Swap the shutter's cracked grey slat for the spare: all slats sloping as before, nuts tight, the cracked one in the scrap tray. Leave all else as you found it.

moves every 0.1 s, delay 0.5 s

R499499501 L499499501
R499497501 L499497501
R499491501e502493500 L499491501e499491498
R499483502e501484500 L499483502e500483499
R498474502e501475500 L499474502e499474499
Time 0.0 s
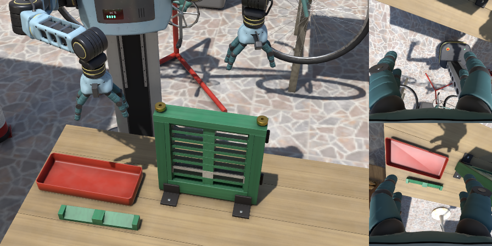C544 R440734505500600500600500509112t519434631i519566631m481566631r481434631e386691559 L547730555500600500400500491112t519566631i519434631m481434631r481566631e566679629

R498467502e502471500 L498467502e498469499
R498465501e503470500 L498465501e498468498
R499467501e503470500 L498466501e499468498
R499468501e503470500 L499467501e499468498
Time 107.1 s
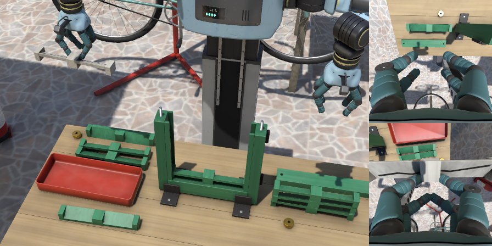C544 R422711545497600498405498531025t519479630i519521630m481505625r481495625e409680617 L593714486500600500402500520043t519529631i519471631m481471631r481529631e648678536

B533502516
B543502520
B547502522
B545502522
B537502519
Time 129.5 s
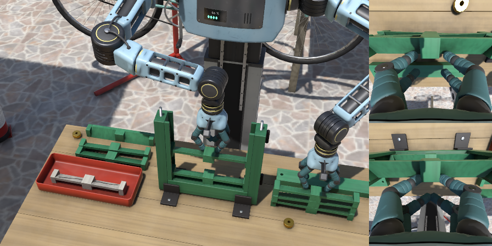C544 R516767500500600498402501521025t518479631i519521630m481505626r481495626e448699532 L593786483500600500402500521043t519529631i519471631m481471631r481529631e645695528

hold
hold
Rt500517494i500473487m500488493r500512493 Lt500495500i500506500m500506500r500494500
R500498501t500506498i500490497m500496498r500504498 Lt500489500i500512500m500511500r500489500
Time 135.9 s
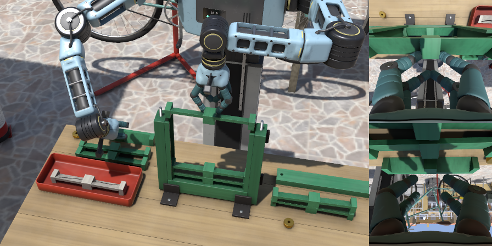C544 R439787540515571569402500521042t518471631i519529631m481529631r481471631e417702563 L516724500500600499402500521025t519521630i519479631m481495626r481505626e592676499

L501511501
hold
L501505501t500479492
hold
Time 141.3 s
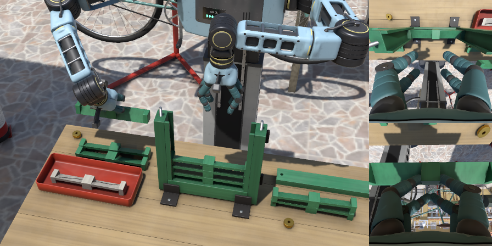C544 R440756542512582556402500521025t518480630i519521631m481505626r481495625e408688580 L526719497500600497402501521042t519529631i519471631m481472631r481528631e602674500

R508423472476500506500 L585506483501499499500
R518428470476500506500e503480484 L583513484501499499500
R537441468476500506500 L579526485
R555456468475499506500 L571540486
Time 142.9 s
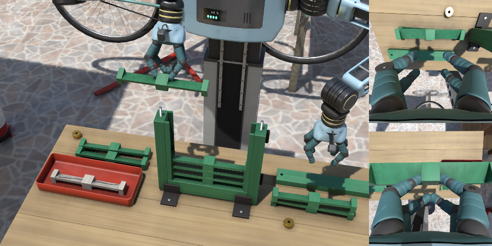C544 R492704506487589455402497522025t518480630i519521631m481505626r481495625e425664549 L593764483500600501402500518042t519529631i519471631m481472631r481528631e649688531

R510549500
R503538502
R500522502t500523491r500518490
R500511502
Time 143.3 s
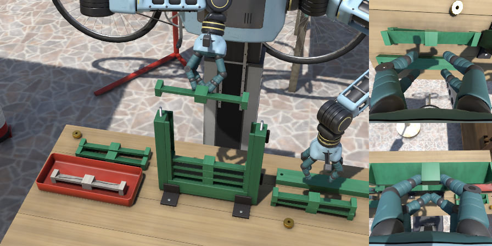C544 R514713499483576437403497522025t518480630i519521631m481505626r481495625e447664533 L594778483500600501402500517042t519529631i519471631m481472631r481528631e647692529

hold
hold
hold
hold
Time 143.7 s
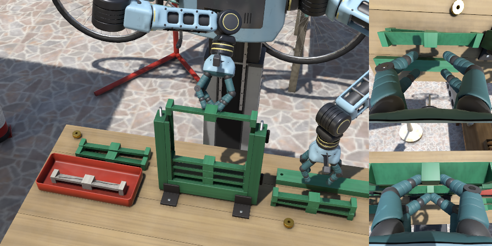C544 R517727499484574434402498522025t518480630i519521631m481505626r481495626e451669529 L593778483500600500402500518042t519529631i519471631m481472631r481528631e646692529

hold
hold
R498500502 L498499501
hold
L497499501
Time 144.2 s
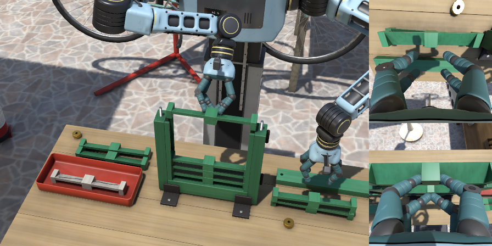C544 R517727499484574434402498522025t518480630i519521631m481505626r481495626e451670529 L593779483500600500402500518042t519529631i519471631m481472631r481528631e646692529

R498500501
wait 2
L500499502
hold
R499499502498500500500
R498500502497499500500
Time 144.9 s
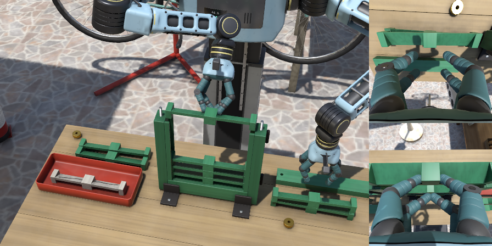C544 R516728499484574434402498522025t518480630i519521631m481505626r481495626e451670529 L593778483500600500402500518042t519529631i519471631m481472631r481528631e646692529

R498502502 L499499501
R499505502
R499508502
R500511502
R499510502
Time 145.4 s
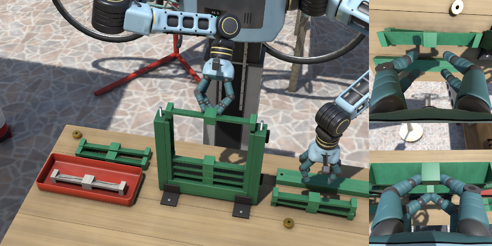C544 R516728499484573433402498521025t518480630i519521631m481505626r481495626e451670529 L593778484500600500402500518042t519529631i519471631m481472631r481528631e646692529

hold
hold
hold
hold
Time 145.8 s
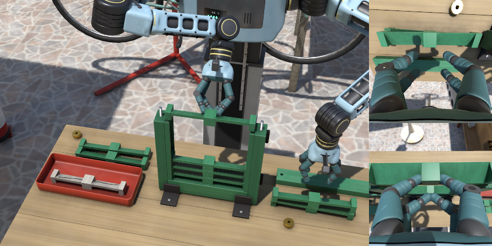C544 R516730499485572433402499521025t518480630i519521631m481505626r481495626e451671529 L593778484500600500402500518042t519529631i519471631m481472631r481528631e646692529

R499513501 L500511501
R499527500 L500524501
R499541500 L500534502
R499549501t500522491i500464481 L500536502
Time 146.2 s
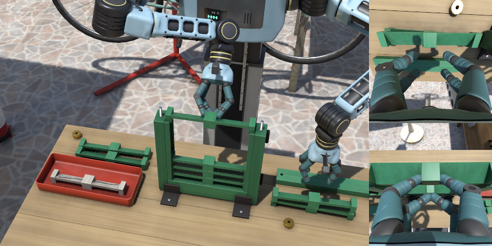C544 R516732499485572432402499521025t518480630i519521631m481505626r481495626e451672529 L593778484500600500402500518042t519529631i519471631m481472631r481528631e646692529

R500553502e511525494 L500531502
R499555502 L499523501
R499554502 L499514501
R499551502
R499542502
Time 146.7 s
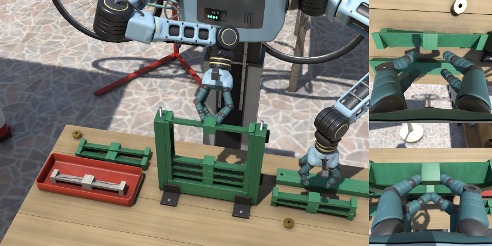C544 R516742499484572433402499521025t518480630i519521631m481505626r481495626e453677528 L593787484500600501402500518042t519529631i519471631m481472631r481528631e644696527

R499531502
R499518502
hold
hold
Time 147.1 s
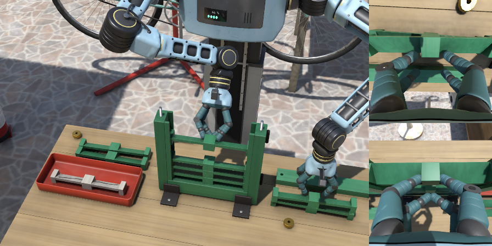C544 R516757499484572432402498521025t518480630i519521631m481505626r481495626e457686527 L593793484500600500402500518042t519529631i519471631m481472631r481528631e642698526

hold
hold
Rt500517494i500472487m500487492r500513492 L500499501t499494500i500506500m500505500r500495500
Rt500506499i500490497m500495498r500505498 Lt499488500i500512500m500511500r500489500
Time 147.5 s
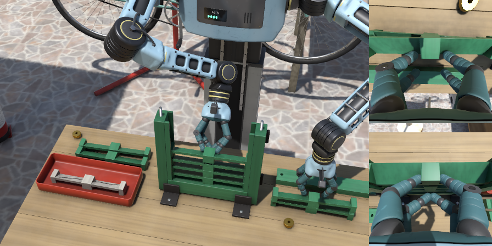C544 R516767499484572432402499521025t518480630i519521631m481505626r481495626e459690527 L593793484500600500402500518042t519529631i519471631m481472631r481528631e642698526

R500498501t500499500i500501500m500501500r500499500 L500500501t500498500i500503500m500503500r500497500
Rt500497500i500503500m500503500r500497500 Lt500491497i500515496m500515496r500486496
Rt500495500i500505500m500505500r500495500 Lt500483493i500526489m500524490r500476490
Rt500491500i500509500m500516503r500484503 Lt500477490i500534483m500531484r500469484
R499498501t500494500i500506500m500517504r500482504 Lm500522488r500478488
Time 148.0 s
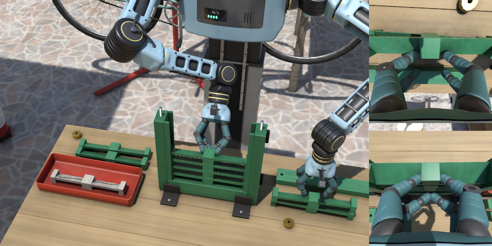C544 R516767499485572432402499521026t518479630i519521631m481506626r481495626e459690527 L593793484500600500402500518036t519526631i519473631m481474631r481526631e642698526

R499495501t500498500i500502500m500515503r500484503 Lt500476490i500534483m500516491r500484491
R499480502m500509502r500490502 L499498501t500477491r500484492
R499463501m500505501 L499494501
R499441501505500499500m500503501 L500481501
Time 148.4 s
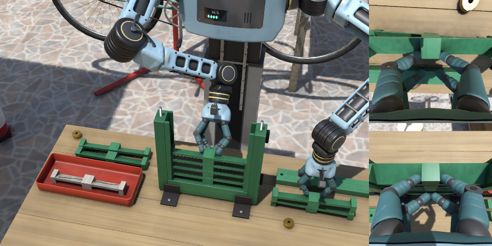C544 R516767499485572432402499521034t518475631i519526631m481510627r481491626e459690527 L593794484500600500402500518026t518521630i519479631m481493626r481507625e642698526

R499425500511500497500 L500465501
R498415500517500496500 L500446501
R496411501522500495500m500501500 L499431501
R486413507525499494500r500499500 L499421502
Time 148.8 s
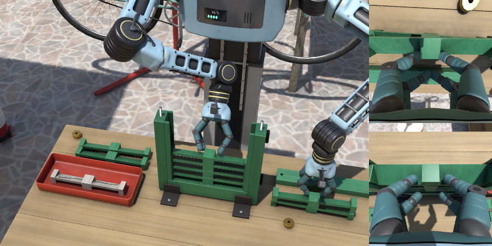C544 R516764499485572432402499521042t518471631i519530631m481526630r481473630e457688527 L593793484500600500402500518025t518520630i519479631m481495625r481505625e642698526

R474419515526499494500 L499416502
R455438526527499493500 L499415502
R439459535527499493500 L499414502
R428478541527499493500 L499414502
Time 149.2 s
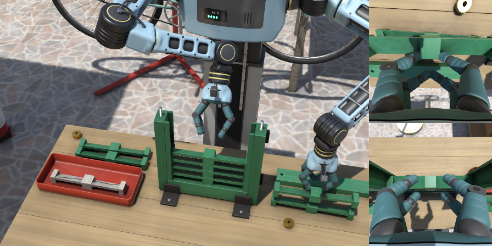C544 R516742499486580442402499521042t518471631i519529631m481528631r481472631e449675530 L593782483500600500402500517025t518520630i519479631m481494625r481505625e646693529

R423490543527500494500 L497414502
R421496545524500495500 L492415503
R421499546519500496500 L484418505
R421500547513500498500 L469425508
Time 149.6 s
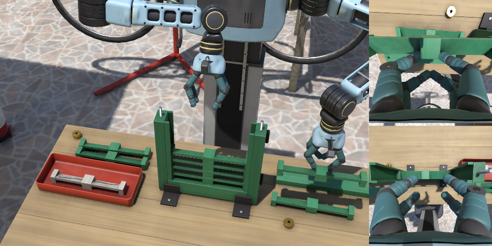C544 R508719504492594466402499520042t518471631i519529631m481529631r481471631e434668540 L593757483500600499402500517025t518520630i519479631m481494625r481505625e650686533

R421502548 L455434512e472477464
R422509548 L440448515500501499500
R424519546 L430462517
R432535542 L423477519500501500500
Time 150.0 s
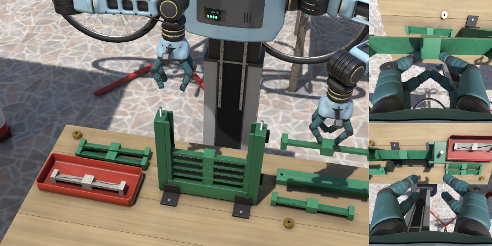C544 R481715518499600493402501519042t518471631i519529631m481529631r481471631e416672560 L591728484500600499402500517025t518520630i519479631m481494625r481505625e650682533

R441551536 L420489520
R456567528 L418496520501501501500
R471578520e509507539 L418499519e433486465
R484585512 L418500519500501501500e429486471
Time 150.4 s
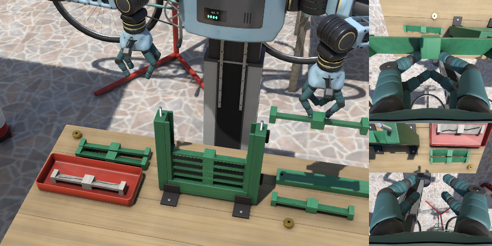C544 R460717531501600499402501519042t518471631i519529631m481529631r481471631e407678589 L578711486500600499402500518025t518520630i519479631m481494625r481505625e640675521

R492588507 L418501519500501501500
R497590505 L421509519i500535482
R500589504 L427519518500501501500
R501583504 L446533514
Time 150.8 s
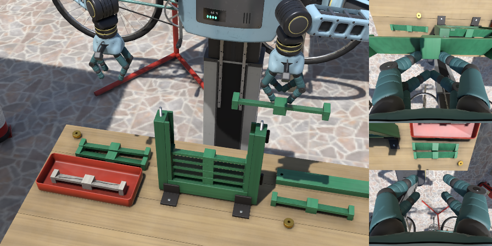C544 R442733541501600500402501519042t518471631i519529631m481529631r481471631e409681611 L553707492501600500402501519025t518520630i519479631m481494625r481505625e622671507

R502574504 L468543509
R502557503 L486541505
R503540502 L496532503
R502523502 L500519502
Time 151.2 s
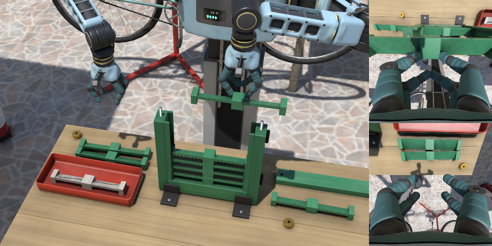C544 R439760542500600501402500520042t518471631i519529631m481529631r481471631e408683608 L527708497501600500402501520025t518520630i519479631m481494625r481505625e599668501

L501509501
hold
hold
hold
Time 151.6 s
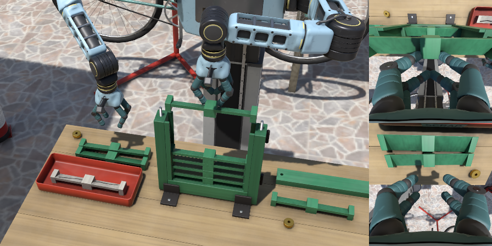C544 R439782543500600501402500519042t518471631i519529631m481529631r481471631e407687599 L516720500501600500402501520025t518520630i519479631m481494625r481505625e592673499

hold
hold
hold
R503499500 L503500501
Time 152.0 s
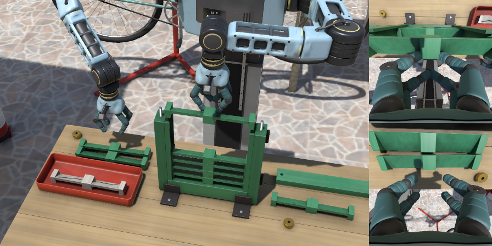C544 R439786543500600500402500519042t518471631i519529631m481529631r481471631e407688598 L516724500500600500402500520025t518520630i519479631m481494625r481505625e592674499

hold
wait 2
L502499501
R501499501
hold
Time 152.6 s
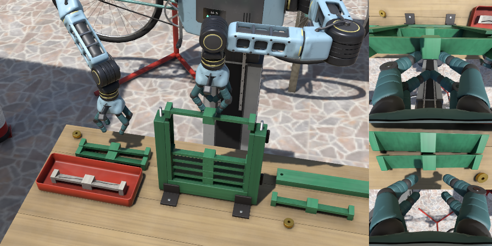C544 R439786543500600500402500519042t518471631i519529631m481529631r481471631e407688597 L516724500500600500402500520025t518520630i519479631m481494625r481505625e593675499

hold
L501500501499500500500
L501500501498500500500
L501503501
L501505501
L502509501
L502511501
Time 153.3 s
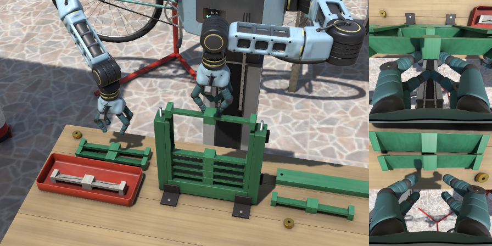C544 R439786543500600500402500519042t518471631i519529631m481529631r481471631e407688597 L516724500500600500402500520025t518520630i519479631m481494625r481505625e593675499

L502509501
hold
L501502501
hold
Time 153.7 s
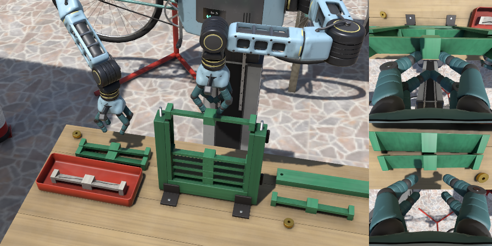C544 R439786543500600500402500519042t518471631i519529631m481529631r481471631e407688597 L516725500500600499402501520025t518520630i519479631m481494625r481505625e593675499

hold
hold
R501511500 L501513501
R501524500 L501528500
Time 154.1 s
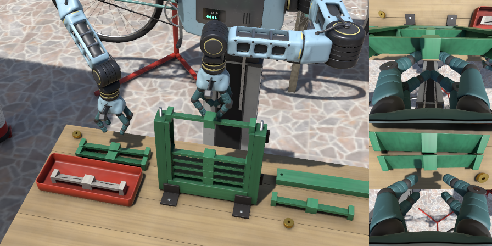C544 R439786543500600500402500519042t518471631i519529631m481529631r481471631e407688597 L516728500500600499402501520025t518520630i519479631m481494625r481505625e593676499

R502534500 L501543500
R502537501500499500500e501511476 L501551500
R502531501 L501554501
R501523501 L501552502
R501513501 L502544502
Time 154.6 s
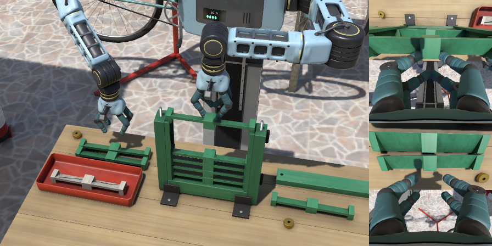C544 R439789543500600500402500519042t518471631i519529631m481529631r481471631e407689596 L516731500500600499402501520025t518520630i519479631m481494625r481505625e593678499

L502533501
R501502501 L502520501
Lt500478492i500536481
hold
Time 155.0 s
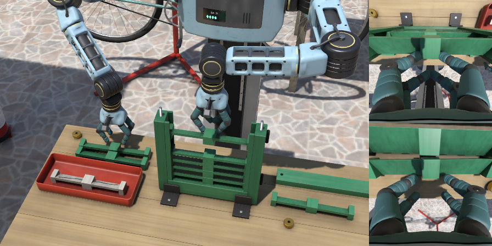C544 R440799543500600500402500519042t518471631i519529631m481529631r481471631e407693589 L516747500501600499402501520025t518520630i519479631m481494625r481505625e592685499

hold
hold
Rt500506500i500494500m500494500r500505500 Lt500483494i500528487m500513493r500488493
R500499500t500512500i500488500m500488500r500511500 L501498501t500494498i500510497m500504498r500496498
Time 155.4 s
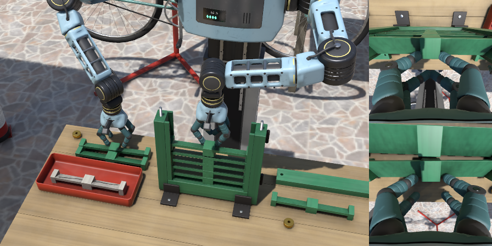C544 R440801543500600500402500519042t518471631i519529631m481529631r481471631e408693588 L516756500501600499402501520025t518520630i519479631m481494625r481505625e592689499

Rt500508500i500491500m500492500r500508500 Lt500501500i500499500m500499500r500501500
Rt500505499i500491498m500491498r500509498 Lt500503500i500497500m500497500r500503500
Rt500512495i500479492m500481492r500519493 Lt500505500i500496500m500496500r500505500
Rt500520491i500467484m500471485r500529486 Lt500509500i500492500m500485503r500516503
Rt500521490i500467483m500475486r500525486 L501498501t500506500i500494500m500483504r500517504
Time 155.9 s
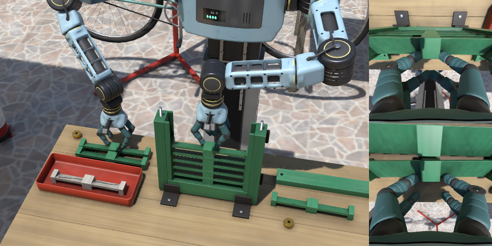C544 R440801543500600500402500519036t518475631i519527631m481526631r481473631e408693588 L516756500500600499402501520026t518521630i519479631m481494625r481505625e592689499

Rt500524490i500464482m500482490r500518490 L501494501t500502500i500498500m500485504r500515504
R501498501 L502481501m500490502r500510502
R501495501 L502465500m500494501
R501481501 L502445500m500497501r500504501
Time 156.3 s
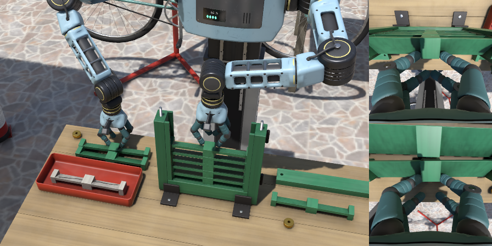C544 R439801543500600500402500519026t518479631i519522631m481510627r481489627e408693588 L516756500500600499402501520034t518525631i519475631m481490626r481509626e592689499

R501465501 L502430500m500498501r500502501
R501444500 L509421500
R502429501 L519421498
R502419501 L538433494
